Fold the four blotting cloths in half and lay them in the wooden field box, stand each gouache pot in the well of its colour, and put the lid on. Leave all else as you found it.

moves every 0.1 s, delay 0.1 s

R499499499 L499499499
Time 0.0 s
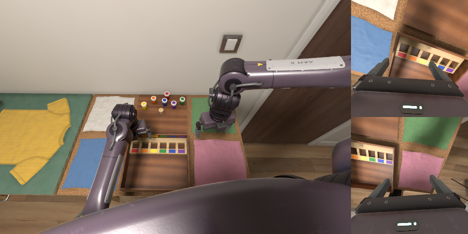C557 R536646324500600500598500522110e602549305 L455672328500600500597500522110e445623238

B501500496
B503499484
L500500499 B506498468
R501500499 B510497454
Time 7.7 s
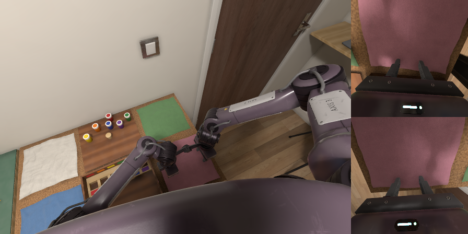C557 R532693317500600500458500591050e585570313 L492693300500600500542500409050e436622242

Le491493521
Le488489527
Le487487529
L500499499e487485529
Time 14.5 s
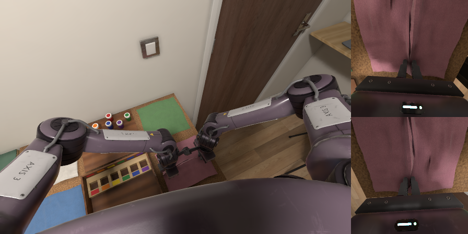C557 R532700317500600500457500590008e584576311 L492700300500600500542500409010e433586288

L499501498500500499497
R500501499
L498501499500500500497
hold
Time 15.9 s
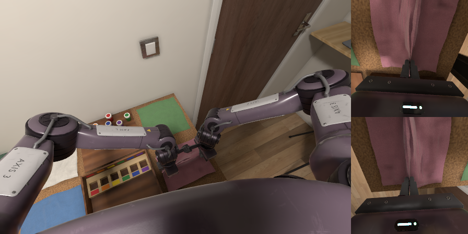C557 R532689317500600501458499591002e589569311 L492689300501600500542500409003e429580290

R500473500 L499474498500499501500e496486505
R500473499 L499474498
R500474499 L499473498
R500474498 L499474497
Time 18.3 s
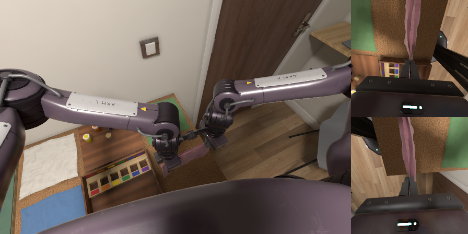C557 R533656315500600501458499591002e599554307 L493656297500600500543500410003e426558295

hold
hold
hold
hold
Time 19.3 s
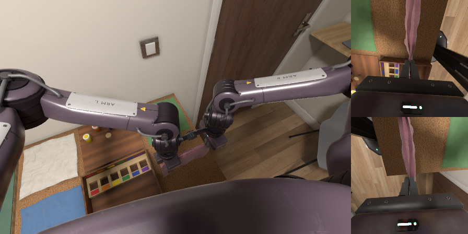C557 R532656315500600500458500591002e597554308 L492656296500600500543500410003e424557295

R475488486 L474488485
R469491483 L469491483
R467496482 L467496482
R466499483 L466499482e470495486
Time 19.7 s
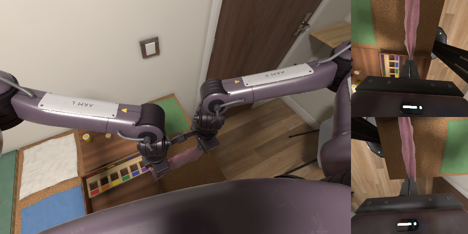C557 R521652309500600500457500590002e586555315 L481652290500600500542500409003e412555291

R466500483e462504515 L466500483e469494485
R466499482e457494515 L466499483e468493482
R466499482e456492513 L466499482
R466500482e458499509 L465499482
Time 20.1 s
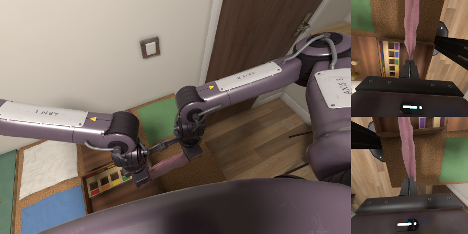C557 R507651302501600500457500590002e569554321 L467651283500600500542500409003e398551283

R466500482e456498506 L466499483
R467500481e456494504 L467500482
R468499481e459497501 L467500481
R469500480e461502498 L468500480
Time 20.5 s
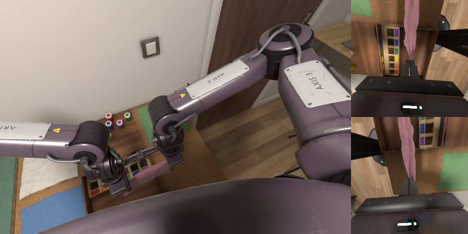C557 R492651295501600500457500590002e551552323 L452651276500600500542500409003e385550269

R470500478 L470499479
R471501476 L471500478e473507450
R472502475e463501492 L471501476e476510443
R473504475e461497490 L473504475e481511440
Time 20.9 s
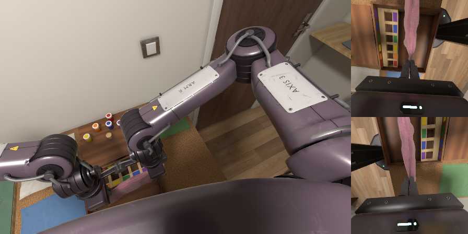C557 R479652286501600500457500590002e534555320 L439652267500600499542499409003e373552247

R476507474e464501489 L476507475e487510440
R484513474 L483512474e492508450
R494519473 L493518474e497507466
R505521474 L504520475e500510481
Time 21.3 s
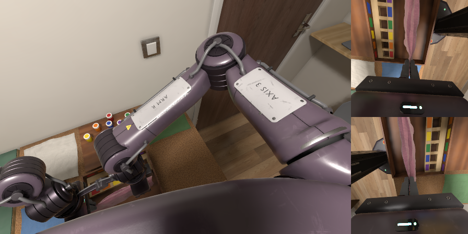C557 R470656276501600500457500590002e522557316 L430656257500600500542499409003e370556226

R512521476e496521494 L511519478e500511494
R513516482e500520497 L511515484e500507501
R509510489 L508509490
R505505494 L505504495
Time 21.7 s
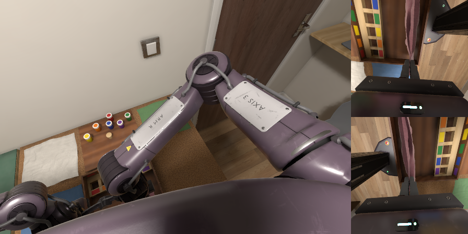C557 R473663268500600500457500590002e520563314 L433663249500600499542499409003e370559225

hold
hold
hold
hold
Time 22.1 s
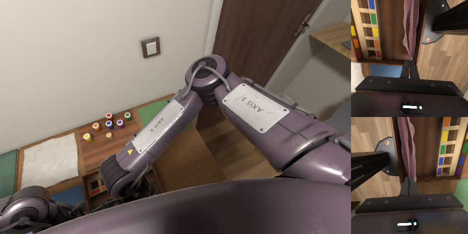C557 R473664267501600500457500590002e520565314 L434664247500600499542499409003e370559225

hold
hold
R502500499
hold
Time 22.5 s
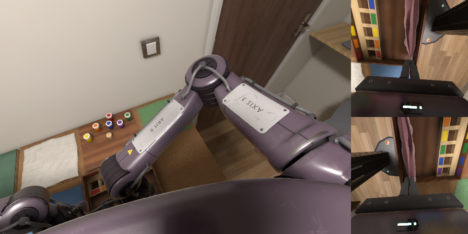C557 R473664267500600500457500590002e520565314 L434664247500600499542499409003e370559225

hold
hold
hold
hold
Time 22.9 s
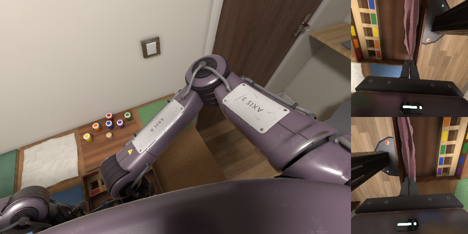C557 R473664267500600500457500590002e520565314 L434664247500600499542499409003e370559225

hold
hold
hold
hold
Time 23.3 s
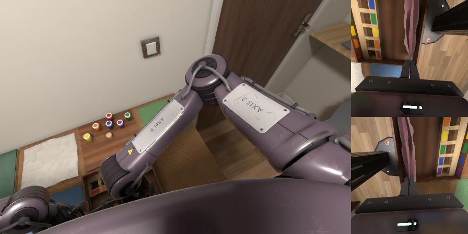C557 R473664267500600500457500590002e520565314 L434664247500600499542499409003e370559225

hold
R503501497 L502501498
R505502493 L504502496
R508506488500500500500 L507505492
R510510486 L509509489e500508497
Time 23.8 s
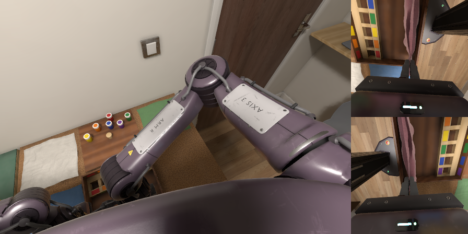C557 R474664265500600500457500590002e520566314 L434665246500600499542500409003e370560226

R507514491498501500500 L506513493e501509500
R502517498497501500500 L502517500499499499500
R499517506495500500500 L499517509496499497500
R496515512493500499500 L496514513493500497500
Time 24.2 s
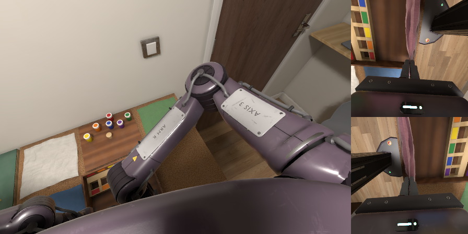C557 R476671263500600497458503591002e522570314 L436671244501600498543498410003e370564228

R495513515491500499500 L494511516493500497500
R494511514491500499500 L494510516493500497500
R494511513491500499500 L494510515493500497500
R494512513492500499500 L494511513493500497500
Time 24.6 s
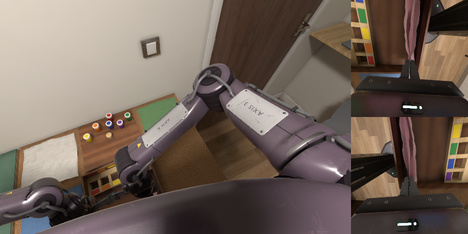C557 R473675268502599486458513590002e526571314 L433675250506599488542487410003e371565233

R494513514492501500500 L495512513493500497500
R495514513492501500500 L494513513494500497500
R495514513493501499500 L494513514494500497500
R495514513493500499500e493505495 L495513513494500497500
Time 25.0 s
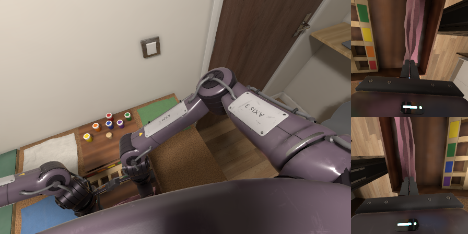C557 R470681274502596474459525588002e528574314 L430681256511597478541476412003e373568240

R495514512493500499500 L495513512494500498500
R494513512493501500500 L494513512494500498500
R495513513493501500500 L494513512493500497500
R495514513492501499500 L495513512493500497500e512508522
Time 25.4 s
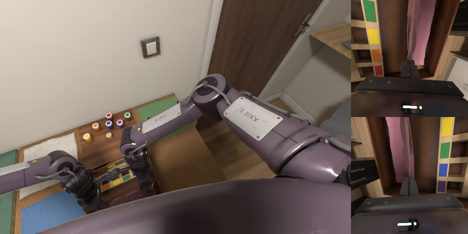C557 R468687280503593463460535585002e525577312 L428687262515594469540466415003e377571247

R495514512493501499500e485517483 L495513512494500497500e513508522
R496512511493501499500 L495512512494500498500
R498509507495501499500 L497509508496500498500
R499504505498501500500 L498504504498500499500
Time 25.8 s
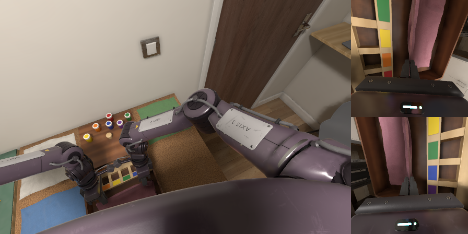C557 R465693286504588452462545581002e519583305 L425693267519589460538455419003e382576256

R500501501499500500500 L499501501499500500500
hold
hold
hold
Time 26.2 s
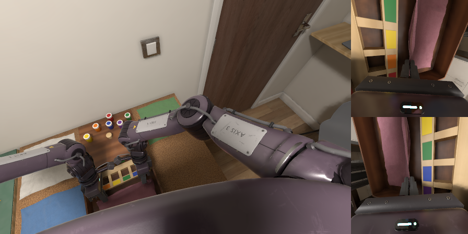C557 R464695287504587450463548580002e516585303 L424695269520588458538453420003e384577258

hold
R503499499
R504499499 L502499499
hold
hold
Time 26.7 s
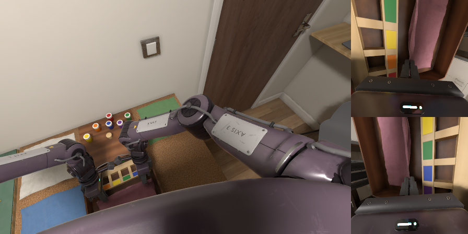C557 R465695287504587450462547580002e517585303 L425695269520588458538453420003e384577258

R502499500
hold
R502499500500500500518 L501500499500500500517
hold
hold
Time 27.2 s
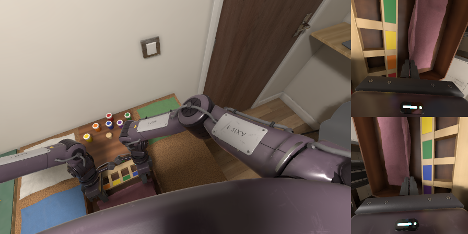C557 R465695287504587450463548580002e517585303 L425695269520588458538453420003e384577258

L500499499
hold
R501499498
hold
hold
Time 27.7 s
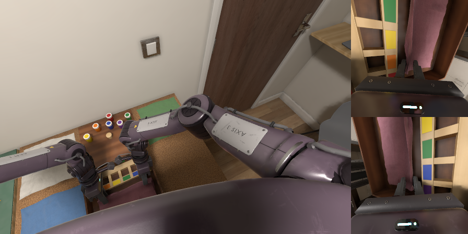C557 R465695287504587450463548580020e517585303 L425695269520588458538453420020e384577258

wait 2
R500497500 L500497501
R499495502 L499494502
R497490505 L498490505
R496486507501500500500 L497486507
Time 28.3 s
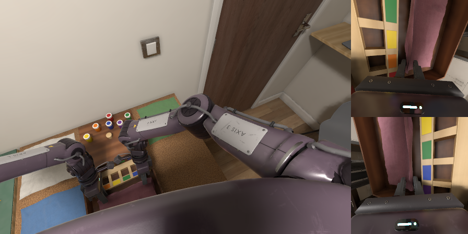C557 R464694288504587450463548580020e516583303 L424693270520588458538453420020e383576258

R497482506 L497483506
R499481505502500501500 L499481505500500501500
R501481505504500501500 L501480505502500502500
R503481505506499501500 L503481505505500503500
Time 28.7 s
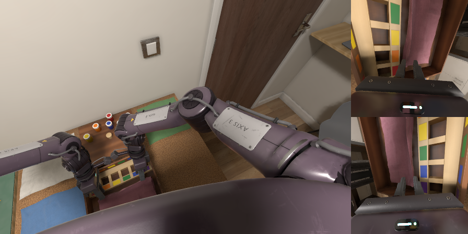C557 R463686291503588453462545581020e519578308 L423686273519589458538454420020e381571257

R504481505508499501500 L503482504507500503500
R504482505509499501500 L504482505508500504500
R504484505509499501500 L504484505508500504500
R504486504509499501500 L504486505508500504500
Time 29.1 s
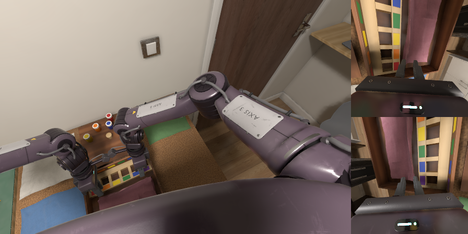C557 R463678294503593464460534585020e525572313 L424678275515594468540465415020e377567252

R504490503507499501500 L503490504506500503500
R503493502504499501500 L502494502503500502500
L501497500
L501498500501500500500
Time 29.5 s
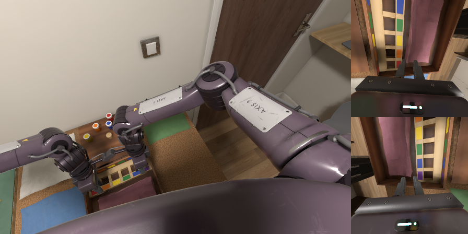C557 R464674296502596472459526587020e527569315 L424675277511596475541473413020e376565250

hold
hold
hold
hold
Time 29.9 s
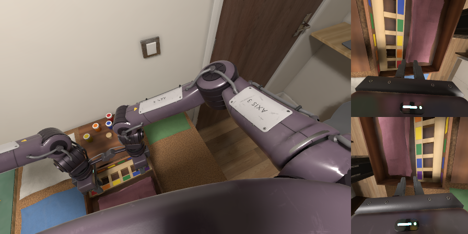C557 R464675295502596472459526587020e527569315 L425674277511596476541474413020e376565249

L502500499
hold
L502499499
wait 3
R505498505502500500530 L503498505502500501530
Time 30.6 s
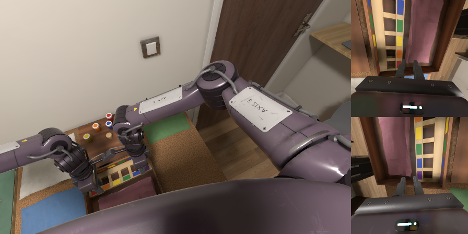C557 R464675295502596472459526587020e527570315 L425674277511596476541473413020e376565249

R509497513505500500500 L506497512504501502500
R516494525510500501500 L512494523508501504500e505498514
R522492537513499502500 L516492533511500506500e508499519
R525491542514499501500 L518491539512500506500e511501522
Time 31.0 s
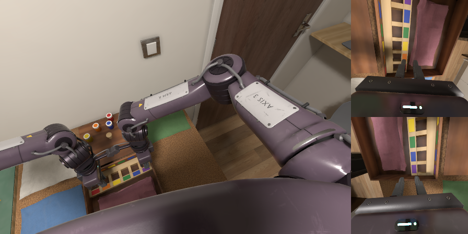C557 R471672306501599485458514590043e533565319 L429672287506599487542486410027e378565255

R525491543512500501500 L519491541511500505500e513500525
R523491542509500501500e519484507 L519491540508500504500
R523491542506500501500e516485506 L519491539505500502500
R523492541503500500500 L521492540
